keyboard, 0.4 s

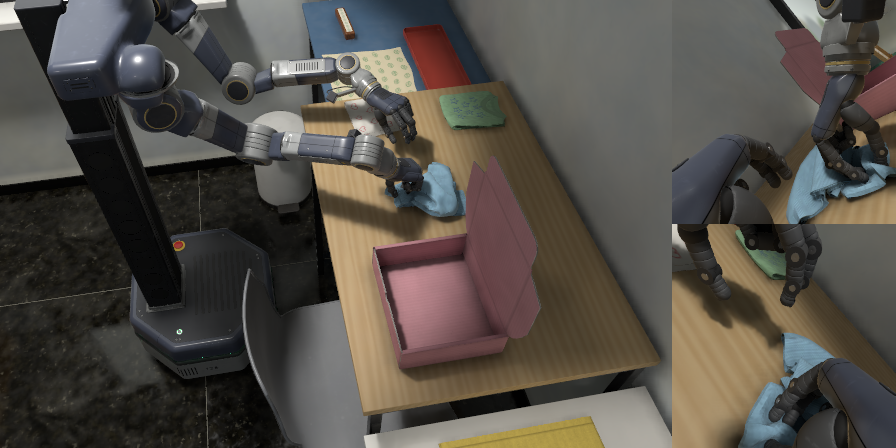R 152 1118 1018, 2 100 1, 85 -2 52, 16, tips 15 29 124, 24 59 126, 6 62 125, -10 40 67, -22 39 60. L 155 1054 1144, 41 79 -46, -53 62 58, 52, tips 15 -13 124, 23 -80 126, 6 -81 126, -10 -40 66, -22 -39 60. Base. Camera 1996, -1 78 63, 100 1 0

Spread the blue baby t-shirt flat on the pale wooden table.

R> x16 thumb 0 5 0 index 0 -7 -1 middle 0 -6 -1 L> x1
